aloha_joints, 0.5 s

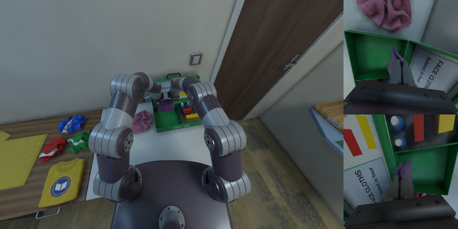R joints -18 41 28 58 1 34 -84, 610 -6 192, 31 11 -94, -93 -19 -32, 8. L joints -12 35 22 80 -13 24 -55, 582 102 195, 34 3 -94, 92 19 34, 7. Torso joints 729. Base. Head 0 54. Camera 18 0 834, 58 0 -82, 0 -100 0
[-0.206, 0.606, 0.383, 1.400, -0.234, 0.426, -0.967, 0.08, -0.319, 0.713, 0.482, 1.012, 0.014, 0.597, -1.472, 0.08, 0.729, 0.000, 0.000, 0.000, 0.001, 0.950]

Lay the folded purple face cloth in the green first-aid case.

[-0.187, 0.752, 0.378, 1.272, -0.283, 0.372, -0.942, 0.05, -0.312, 0.892, 0.434, 0.872, 0.000, 0.566, -1.472, 0.06, 0.729, 0.000, 0.000, 0.000, -0.001, 0.949]
